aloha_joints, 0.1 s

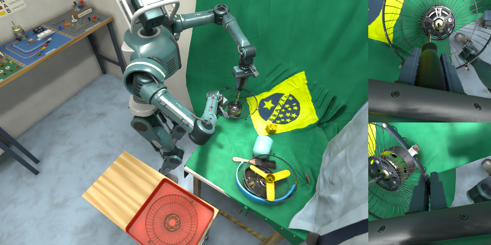R joints 71 34 -105 114 47 -57 -44, 396 -40 847, 27 29 -92, -62 -67 -40, 5. L joints 95 23 -104 88 -84 78 -5, 488 75 974, 0 -1 -100, -93 -35 0, 29. Torso joints 442. Base. Camera 328 -888 1820, -11 61 -78, 99 14 -4
[1.665, 0.405, -1.813, 1.542, -1.471, 1.361, -0.092, 0.27, 1.245, 0.592, -1.830, 1.997, 0.823, -0.992, -0.761, 0.05, 0.442, 0.000, 0.000, 0.000]

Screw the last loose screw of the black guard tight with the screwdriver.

[1.645, 0.408, -1.794, 1.539, -1.485, 1.374, -0.610, 0.00, 1.245, 0.596, -1.830, 2.003, 0.814, -0.987, -0.763, 0.00, 0.442, 0.000, 0.000, 0.000]
